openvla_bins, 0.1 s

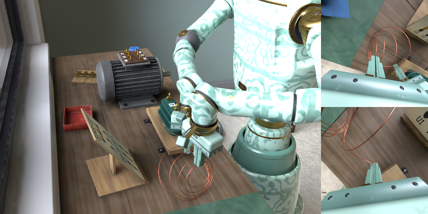R 88 137 1100, -3 96 28, -99 -7 14, 0. L 107 149 933, -1 79 62, -58 -51 64, 1. Base. Camera 716, 0 -87 -49

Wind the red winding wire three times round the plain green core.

128 128 128 128 128 128 0 125 133 135 131 124 124 0 128 128 128
